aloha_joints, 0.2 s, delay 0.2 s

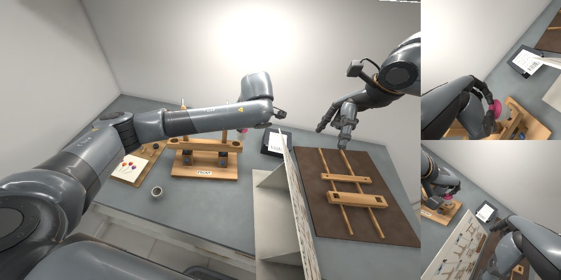R joints 101 81 -93 117 103 -70 53, 523 -192 335, -46 8 -88, 89 6 -46, 70, tips 17 -13 122, 29 103 124, 6 44 75, -13 40 67. L joints 59 34 -59 99 39 -96 62, 597 50 222, -18 21 -96, -98 0 19, 2, tips 15 -32 108, 25 -55 109, 6 -44 67, -13 -42 60. Torso joints 693. Base. Head 17 49. Camera 125 22 685, 63 19 -75, 29 -96 0
[1.026, 0.587, -1.032, 1.731, 0.680, -1.680, 1.074, 0.02, 0.015, -0.032, 0.108, 0.025, -0.055, 0.109, 0.006, -0.044, 0.067, -0.013, -0.042, 0.060, 1.761, 1.413, -1.623, 2.037, 1.805, -1.218, 0.923, 0.73, 0.017, -0.013, 0.122, 0.029, 0.103, 0.124, 0.006, 0.044, 0.075, -0.013, 0.040, 0.067, 0.693, 0.000, 0.000, 0.000, 0.296, 0.855]

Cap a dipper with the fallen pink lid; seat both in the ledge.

[1.013, 0.568, -1.079, 1.672, 0.590, -1.705, 1.177, 0.00, 0.017, -0.034, 0.107, 0.025, -0.052, 0.107, 0.006, -0.044, 0.066, -0.013, -0.042, 0.058, 1.760, 1.414, -1.623, 2.037, 1.806, -1.218, 0.922, 0.73, 0.017, -0.013, 0.122, 0.029, 0.106, 0.123, 0.006, 0.044, 0.075, -0.013, 0.040, 0.066, 0.693, 0.000, 0.000, 0.000, 0.296, 0.855]
